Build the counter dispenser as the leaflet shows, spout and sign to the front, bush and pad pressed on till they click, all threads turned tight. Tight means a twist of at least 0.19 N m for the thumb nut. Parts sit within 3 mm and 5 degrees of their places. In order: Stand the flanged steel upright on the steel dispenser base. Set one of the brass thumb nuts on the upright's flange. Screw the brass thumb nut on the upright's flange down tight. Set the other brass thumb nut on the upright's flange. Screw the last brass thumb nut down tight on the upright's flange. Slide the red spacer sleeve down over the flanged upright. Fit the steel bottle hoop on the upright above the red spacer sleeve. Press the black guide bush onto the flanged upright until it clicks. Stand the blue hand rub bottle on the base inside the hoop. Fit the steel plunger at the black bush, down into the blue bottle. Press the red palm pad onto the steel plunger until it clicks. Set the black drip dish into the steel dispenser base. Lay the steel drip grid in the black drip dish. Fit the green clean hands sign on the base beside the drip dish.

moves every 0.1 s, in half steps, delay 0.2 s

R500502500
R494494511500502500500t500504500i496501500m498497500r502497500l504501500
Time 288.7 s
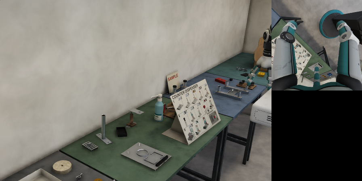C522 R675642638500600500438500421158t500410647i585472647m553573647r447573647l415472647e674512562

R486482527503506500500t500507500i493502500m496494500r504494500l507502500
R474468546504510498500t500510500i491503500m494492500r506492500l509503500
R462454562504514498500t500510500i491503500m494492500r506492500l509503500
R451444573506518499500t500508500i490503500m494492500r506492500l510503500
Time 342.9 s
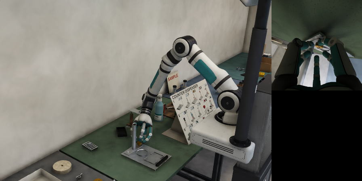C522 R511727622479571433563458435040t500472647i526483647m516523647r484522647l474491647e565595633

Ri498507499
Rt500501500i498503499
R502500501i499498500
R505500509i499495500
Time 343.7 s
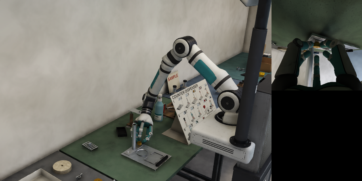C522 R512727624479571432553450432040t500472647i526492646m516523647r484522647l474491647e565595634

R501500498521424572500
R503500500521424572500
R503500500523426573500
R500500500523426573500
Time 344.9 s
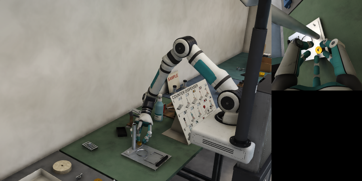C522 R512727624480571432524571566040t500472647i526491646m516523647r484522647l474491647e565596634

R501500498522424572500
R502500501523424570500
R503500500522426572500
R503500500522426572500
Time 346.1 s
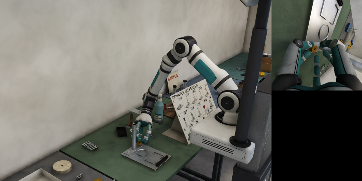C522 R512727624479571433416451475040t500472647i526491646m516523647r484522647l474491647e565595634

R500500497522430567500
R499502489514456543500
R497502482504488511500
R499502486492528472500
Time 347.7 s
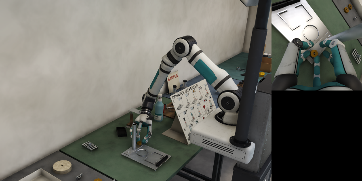C522 R511727621479571433423530556041t500472646i526491646m516523647r485525647l473489647e565595633

R507502495477576427500r497497499l499503500
R508502494476576429500r493493500
R506504492476576429500r492492500
R504504493477576427500r492491500
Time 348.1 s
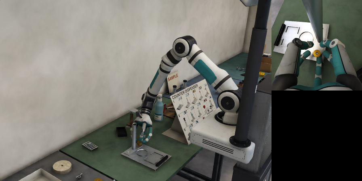C522 R510727622479572433489566574042t500472646i526491646m516523647r489529646l474491647e565595633

R500502497477576427500r498496500
R504500498476576429500r501500500
R507502498476576429500m496502500r503502500
R507502495477576427500m492504500
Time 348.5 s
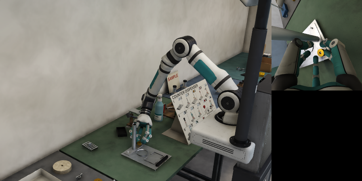C522 R510727622479571433561563548041t500472646i526491646m522519646r481521646l473491647e564595633

R505504494477574427500m489505501
R504502493476574429500m489506501
R502502494476576429500m491502500r500500501
R503500497477576427500m499499500
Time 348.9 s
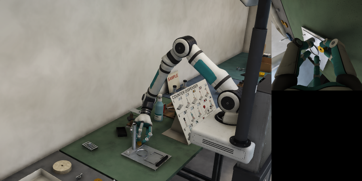C522 R511727622480571433597522494041t500472646i526491646m518523647r484522646l473491647e565595633

R505502497477576427500m502498500
R505502497477576427500i501509501m503498500
R507502495478570433500i501512501
R508502494486544457500i503515501
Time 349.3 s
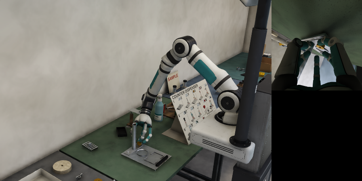C522 R510727622479571433576469443040t500472646i525481646m515523647r484523647l473491647e564595633

R509502492493516484500i504517501
Ri503516500
Ri499507499
Ri499498500
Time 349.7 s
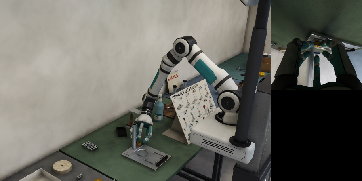C522 R511727621479571432548447430040t500472646i528494647m516522647r484523647l473491647e565595633

Ri499495500
R503502505i499495500
R506502515t500501501
R507500516506484515500i499497500
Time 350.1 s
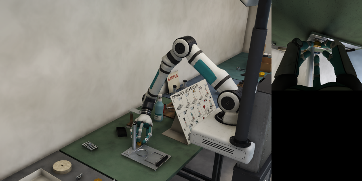C522 R511727621479570432548447430040t500471646i527494647m516522647r484523647l473491647e565595633

R505500509514454543500i500499500
R503500503519432565500
R502502501521426572500
R502502501521426572500
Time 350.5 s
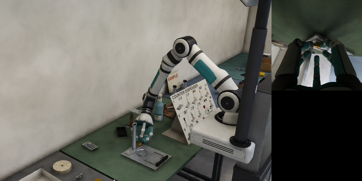C522 R512727624479571432572464440039t500472647i527491647m516522647r484523647l473491647e565596634

R501500498521424572500
R501500498523424573500
R500500500523426573500
R502500501522426572500
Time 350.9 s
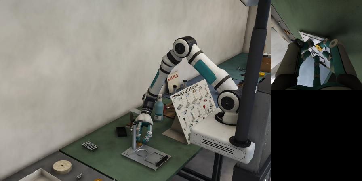C522 R512727624480570432598518489039t500472647i527491647m516522647r484523647l473491647e565596634

R503500500522424572500
R503502500522424572500
R501502498522426572500
R500502500522426572500
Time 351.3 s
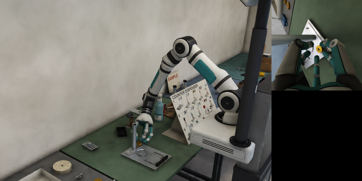C522 R512727624480571432566561544039t500472647i527491647m516522647r484523647l473491647e565596634

R503500500523424573500
R503500500523424573500
R501500498522426572500
R500500500522426572500
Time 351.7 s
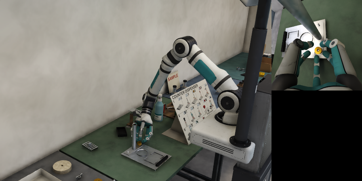C522 R512727624479571433495568573039t500472647i527491647m516522647r484523647l473491647e565596634

R503500500522424572500
R503500500523424570500
R502502501522426572500
R500502500522426572500
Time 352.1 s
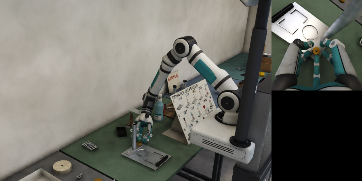C522 R512727624479571432428535559039t500472647i527491647m516522647r484523647l473491647e565595634

R501500498523424573500
R501500498523424573500
R503500500522426572500
R503500500522426572500
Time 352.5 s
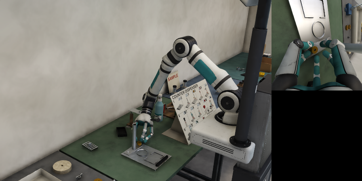C522 R512727624479571433402481511039t500472647i527491647m516522647r484523647l473491647e565595634

R503500500523424570500
R500502500524424571500
R500502500523424573500
R501500493516442557500
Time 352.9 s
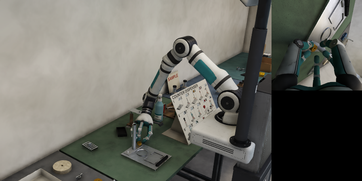C522 R512727624479571432434439456039t500472647i527491647m516522647r484523647l473491647e565595634

R498500483508472528500
R497500482499506494500
R497502487488538464500t500500499
R500504490482556446500t500502499
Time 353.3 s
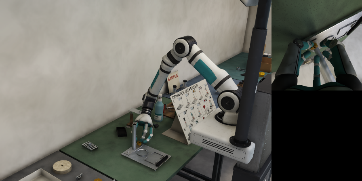C522 R511727623479571433474430434040t500471647i527491647m516522647r484523647l473491647e565595634

R502504491480562440500
R499502494480564440500t500503499
R500500497481564441500
R504500498481562441500
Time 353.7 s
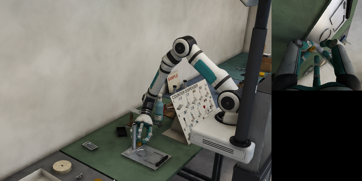C522 R511727621479571433428443462040t500471647i527491647m516522647r484523647l473492647e565595633

R504502498481562441500t500499500
R504502498485548455500l504493500
R508502496491524477500l505490500
Rl505488501
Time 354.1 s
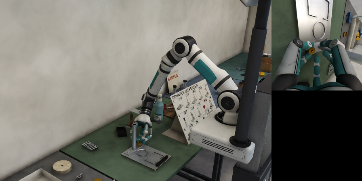C522 R510727622479571433403477507039t500472646i527491647m516522647r484523647l470500646e564595633

Rl506487500
Rl507487500
R508502499l508486500
R511502509l508486499
R512504510504500498500l508486499
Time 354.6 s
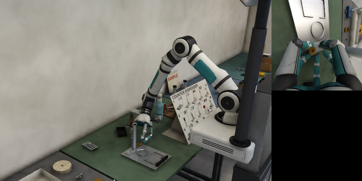C522 R510727622478571433402483513040t500472646i527491647m516522647r484523647l470498647e565595633

R506504505511502499500l506493498
R501502498520504501500l499504500
R501504496528504500500l496507501
R501506493535502498500l496507501
